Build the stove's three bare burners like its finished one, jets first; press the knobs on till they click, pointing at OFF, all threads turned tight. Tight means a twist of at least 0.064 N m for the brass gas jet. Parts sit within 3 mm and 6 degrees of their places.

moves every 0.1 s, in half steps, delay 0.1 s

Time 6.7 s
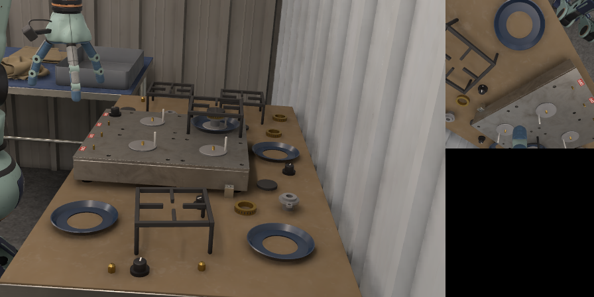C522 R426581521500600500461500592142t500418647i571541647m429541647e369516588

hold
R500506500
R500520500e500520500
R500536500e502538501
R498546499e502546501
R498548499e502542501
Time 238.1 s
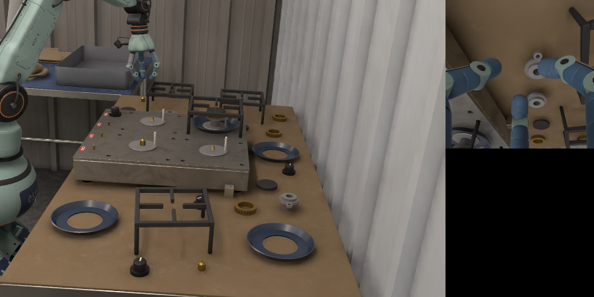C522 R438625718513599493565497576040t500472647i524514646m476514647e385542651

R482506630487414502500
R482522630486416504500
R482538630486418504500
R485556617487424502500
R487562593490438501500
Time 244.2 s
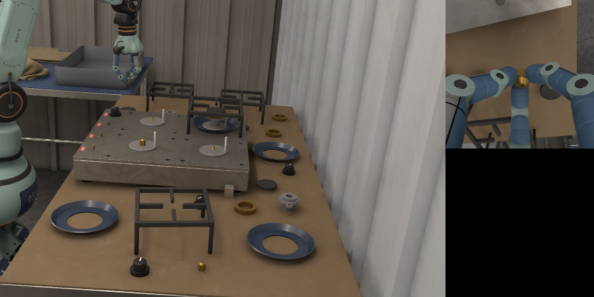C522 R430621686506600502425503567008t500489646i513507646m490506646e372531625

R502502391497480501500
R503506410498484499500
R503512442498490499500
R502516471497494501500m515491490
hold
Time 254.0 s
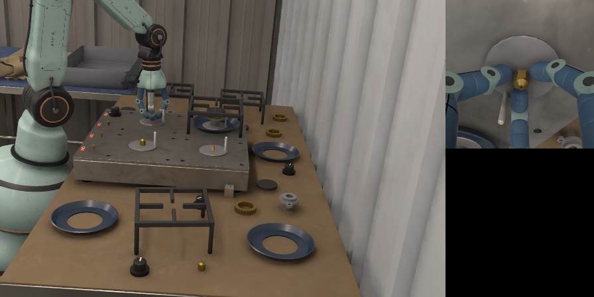C522 R454640653505600497496503600022t500482645i519510646m484509646e394528611

Rt500499501i506504501m494504501
Ri506503501m494504501
Ri506503501m494503501
Ri506503500m494503501
Ri505503500m494503501
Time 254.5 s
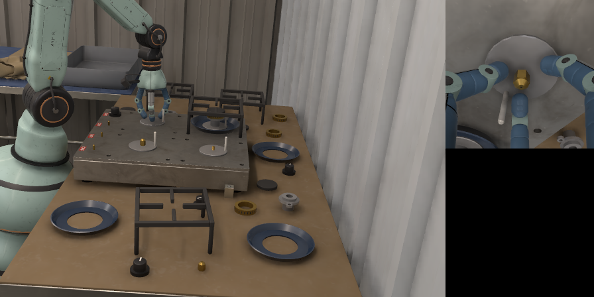C522 R454640653505600497496503600037t500479646i528516649m476514648e394528611

R501502503i505503500m494503500
R500502512503500506500i506504500m495503500
R500504521506508510500i506504500m495503500
R503504515505548507500i506503500m494504500
R507502504503588504500i506503499m494504500
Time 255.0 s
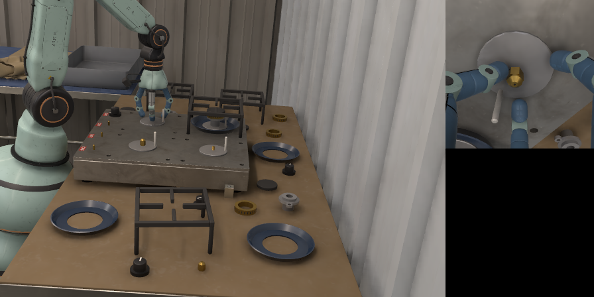C522 R454640656501600499499501600050t500479647i536521648m468518648e396529612

R507500499500606500500t500504499i505503499m494503500
R507500499500610500500t500506498i505503499m494503499
R506500497500610500500t500508497i506504499m494503499
R507500495500612500500t500511497i506504499m494504499
R507500495501612498500t500511496m494504499
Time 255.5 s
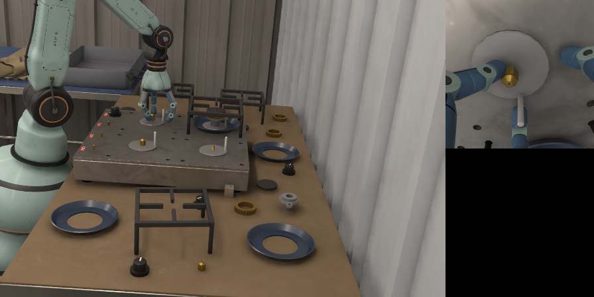C522 R456640655499600500581500559064t500477647i544525647m459523648e398529613

R507500495501610498500t500511496m494504499
R507500492500610500500t500511496
R508500491500610500500t500511496
R506500490500610500500
R502500488498610499500t500511495
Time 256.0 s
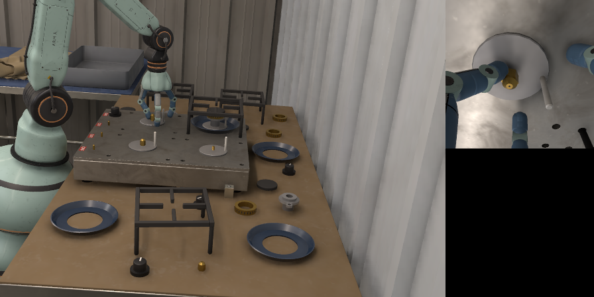C522 R456641653500600500591500459072t500479647i548528647m452528647e397529613

R501500487498612499500
R498498487498610499500
R493498487498610499500
R491500488500610500500
R488500489500612500500
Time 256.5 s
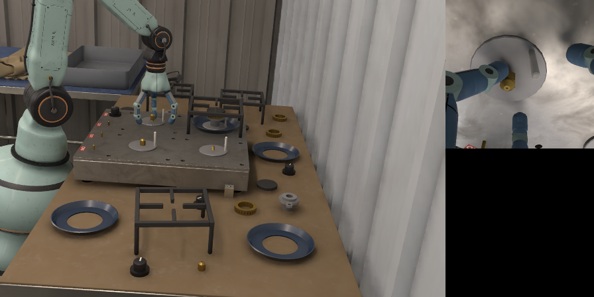C522 R456640651500600500510500401072t500479647i548528647m452528647e395528612

R486500492498604499500t500510496
R490500494498564499500t500509497
R493498496500522500500t500508497
Rt500507498
R496500495499500502500t500506498
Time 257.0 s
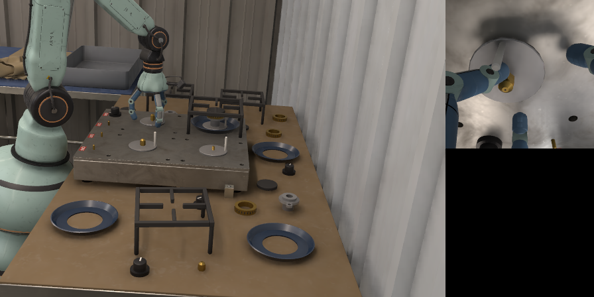C522 R454640650501600500443501418072t500480646i548528647m452528647e393528611

Rt500505498
R496500500500492500500
R506500515500450500500t500505498
R513500526500408500500
R508500523500388500500t500502499
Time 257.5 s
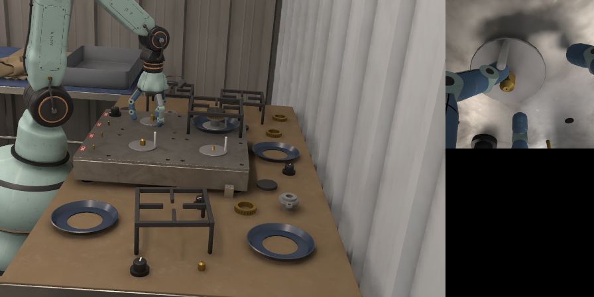C522 R454640651501600500456500410071t500481646i548528647m452528647e395528611

R498500512500384500500t500497500
R493500505500384500500t500496501
R490500501500386500500
R491500500500386500500
R491500495502386501500t500499501
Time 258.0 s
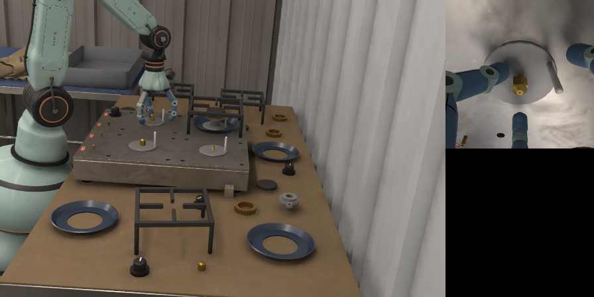C522 R454641655501600500558499419072t500480646i548528647m452528647e396529612

R495500493502386501500
R498500492500388500500
R500500491500386500500
R502500492500386500500
R506500494500384500500
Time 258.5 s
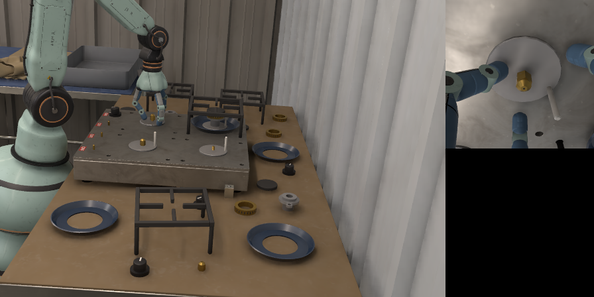C522 R453641653500600501599500514072t500479647i548528647m452528647e394528611

R509500496500386500500
R510500499500386500500
R511500501500388500500
R510500503500384500500
R508500507500384500500
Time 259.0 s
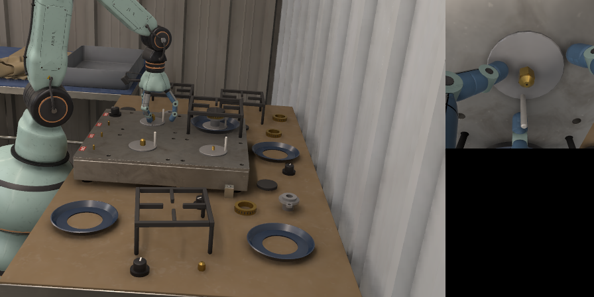C522 R455640652499600501534500594072t500479647i548528647m452528647e396528612

R505500512501386498500
R501500514501394498500
R489500519498436499500
R479500520500484500500
R489500512500544500500
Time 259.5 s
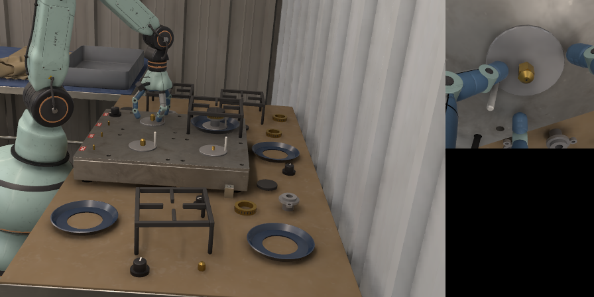C522 R456640656500600500444500583072t500479647i548528647m452528647e398529613

R504500500500592500500
R509500496500612500500t500504498
R508500493500618500500t500505497
R507500492502616501500t500507497
R505500491502616501500t500508497
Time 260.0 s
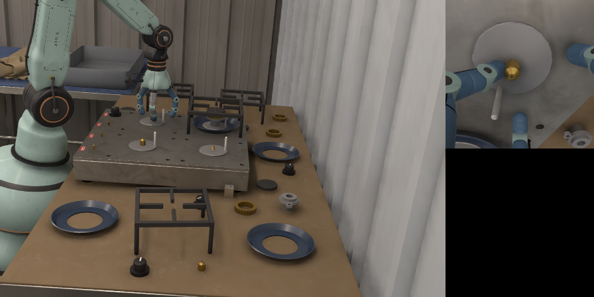C522 R456640656500600500518500598073t500477647i548528647m452528647e398529613

R502500492500616500500t500509497
R501500494500618500500t500509497
R502498497500616500500t500508498
R504498497500618500500
R504500497500616500500t500507499
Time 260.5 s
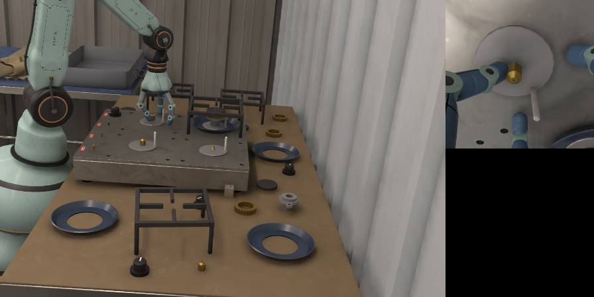C522 R456641653500600500592500540072t500480646i548528647m452528647e397529613

R504500497501618498500t500507498
R503498495501618498500
R504500493501616498500t500507496
R504500493500618500500
R502500492500618500500t500507496
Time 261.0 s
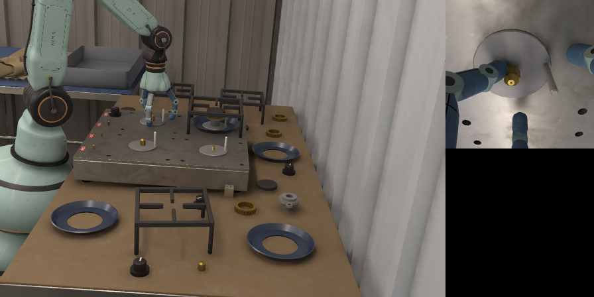C522 R455641652500600500571500429073t500478648i548528647m452528647e396528612

R499500490500616500500t500508495
R494498490500616500500t500509495
R490498490498616499500t500511496
R489500491498606499500t500510497
R491500495500566500500t500508499
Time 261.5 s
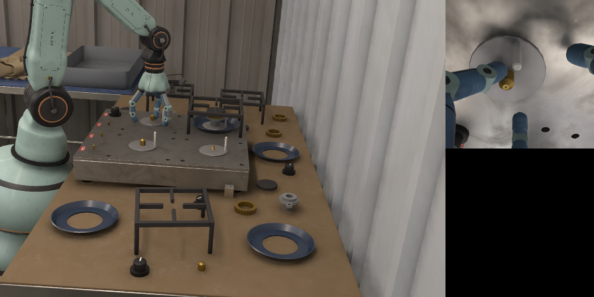C522 R454641650500600500469500405073t500478646i548528647m452528647e394528611

R495500497500524500500t500507499
R496500495t500507500
hold
R498500499499492502500t500507498
R507502513499452502500t500507496
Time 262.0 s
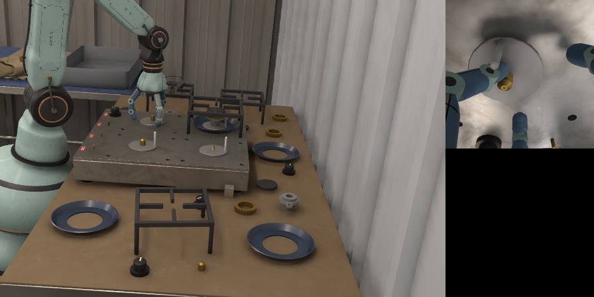C522 R454640650501600500443500418073t500479648i548528647m452528647e393528611

R515502527500410500500t500504496
R507500525500390500500t500500497
R497500514500386500500t500496500
R493500505500386500500t500496502
R491500500502386501500
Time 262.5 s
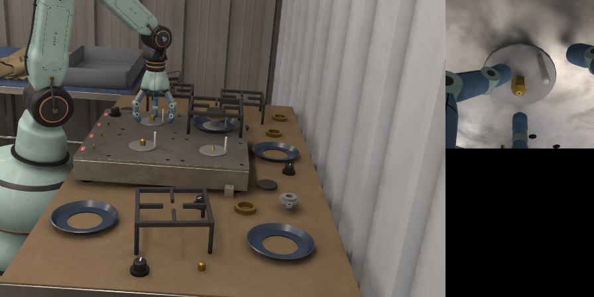C522 R455641655501600499518499402071t500482644i548528647m452528647e397529613

R492500498502386501500
R493500496500386500500
R495500493500388500500
R496500491500388500500
R500500491500386500500
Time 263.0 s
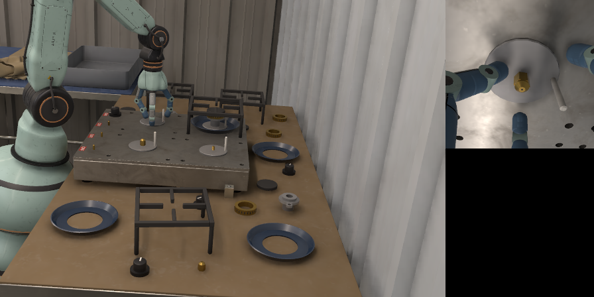C522 R453640654500600500596500471072t500479646i548528647m452528647e395528611

R504500493500384500500
R506500494500386500500
R509500496500386500500
R510500499500386500500
R511500501500386500500
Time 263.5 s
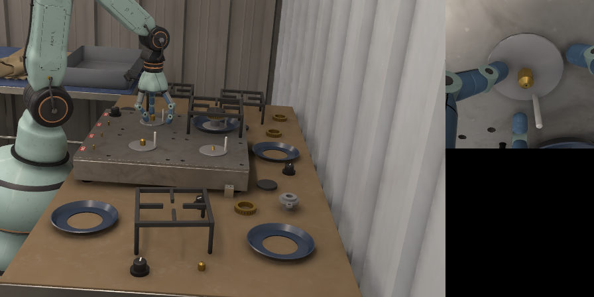C522 R454640652500600501570500571072t500479646i548528647m452528647e395528611

R509500505500388500500
R507500508500386500500
R506500510500386500500
R502500513500394500500
R489500519500432500500
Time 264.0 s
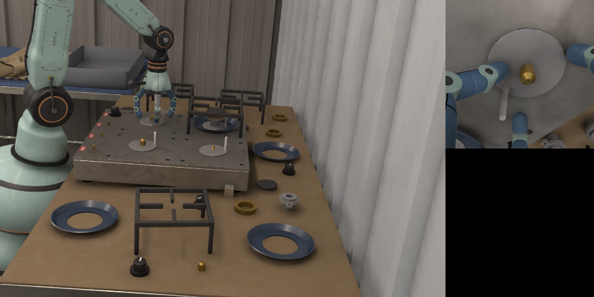C522 R456640654499600500469499595072t500479646i548528647m452528647e397529613

R479500520500486500500
R489500512500546500500
R503500502500592500500
R509500496500612500500t500503500
R508500493500616500500t500504499
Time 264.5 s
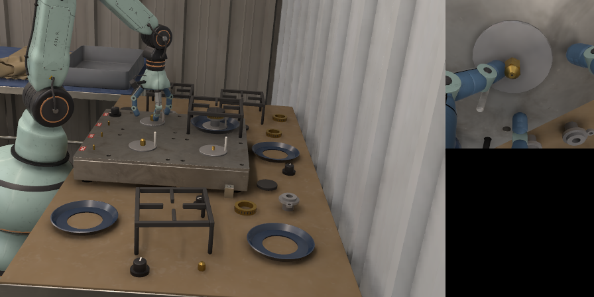C522 R455640657499600500474500597073t500477647i548528647m452528647e398529613

R505500491500616500500t500506498
R505502491500618500500t500507497
R504502493500618500500t500508497
R501500494500616500500t500508497
R500500496500616500500
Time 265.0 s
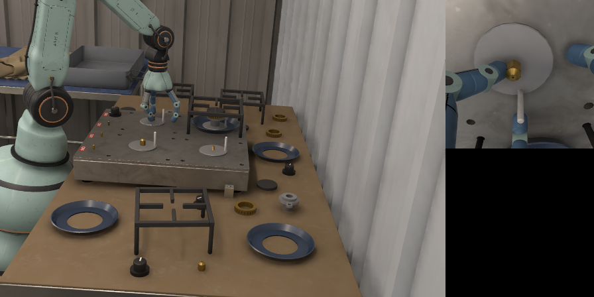C522 R457641654500600500574500567072t500479647i548528647m452528647e398529613

R502500497500616500500
R504498497501616498500
R504498497501616498500t500507498
R505500496501616498500
R504500493501618498500
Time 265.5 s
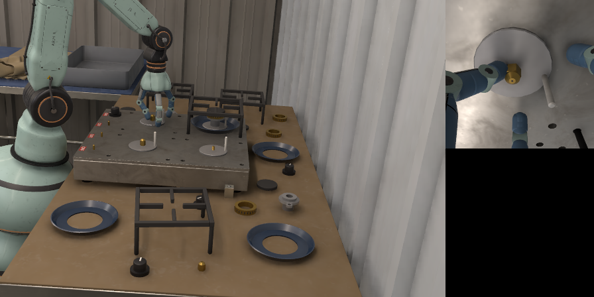C522 R456641652500600500594500466073t500478647i548528647m452528647e396529613

R502500492500618500500
R502500492500616500500t500510496
R500500491500616500500t500511495
R494500490500616500500t500512494
R490500490498616499500t500512494
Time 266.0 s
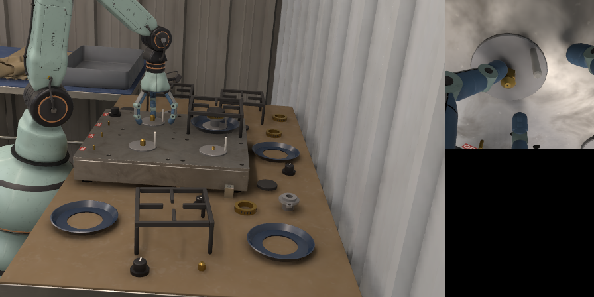C522 R455641651500600500512500401073t500478647i548528647m452528647e395528612

R489500491498606499500
R491498492500568500500
Rt500510497
Rt500508498
Rt500507499
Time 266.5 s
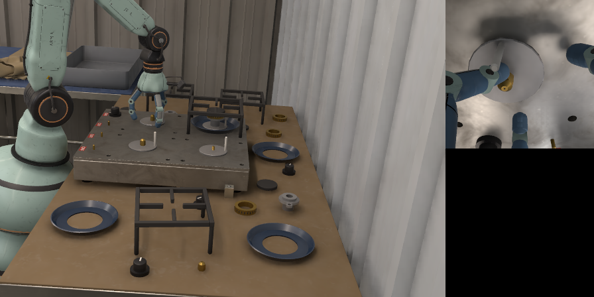C522 R454641650501600500443500418072t500480646i548528647m452528647e393528611

R496500500500492500500t500506499
R506500515500452500500t500505499
R513500526499408502500t500504498
R507500525500390500500t500500498
R498500512500388500500t500496500
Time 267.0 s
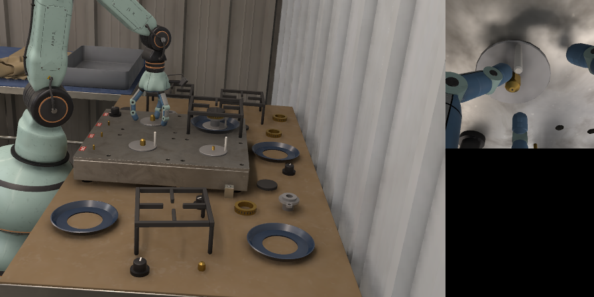C522 R455640653500600500476500403069t500484646i548528647m452528647e396529612

R493500505500384500500
R490500501500384500500t500497501
R492500498502388501500
R493500496502386501500
R495500493500386500500
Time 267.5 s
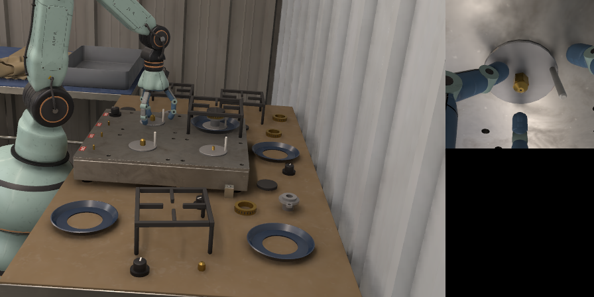C522 R454640655500600500575500433072t500479646i548528647m452528647e396529612

R496500491500386500500
R500500491500386500500
R504500493500386500500
R506500494500386500500
R509500496500386500500
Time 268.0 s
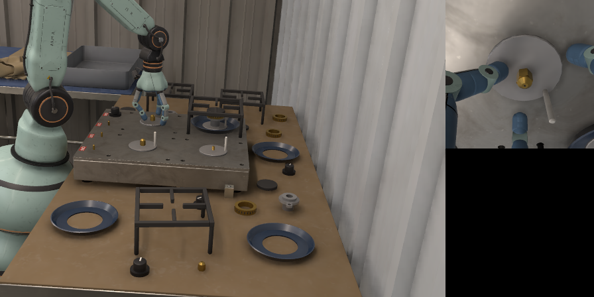C522 R453640652500600500593500536072t500479646i548528647m452528647e394528611

R510500499500386500500
R511500501500386500500
R509500505500386500500
R508500507500386500500
R506500510500386500500
